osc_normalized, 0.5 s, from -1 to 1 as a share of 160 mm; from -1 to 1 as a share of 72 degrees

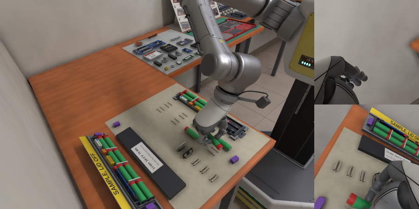R 597 -82 42, -22 5 -97, 94 -26 -23, 2, tips 18 40 122, 18 68 123, 7 48 68, -11 46 61. L 624 299 306, 0 0 -100, -100 0 0, 104, tips 9 10 133, 25 -112 135, 6 -113 135, -11 -113 131. Base. Camera 930 140 530, -41 -64 -65, -79 61 -10

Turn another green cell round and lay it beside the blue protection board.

[-0.192, -0.161, 0.102, 0.023, 0.025, -0.676, 1.00, 0.000, 0.000, 0.000, 0.000, 0.000, 0.000, 0.000, 0.000, 0.000, 0.000, 0.000, 0.000, 0.000, 0.000, 0.000, 0.000, 0.000, 0.000, -1.00, 0.000, 0.000, 0.000, 0.000, 0.000, 0.000, 0.000, 0.000, 0.000, 0.000, 0.000, 0.000, 0.000, 0.000, 0.000]
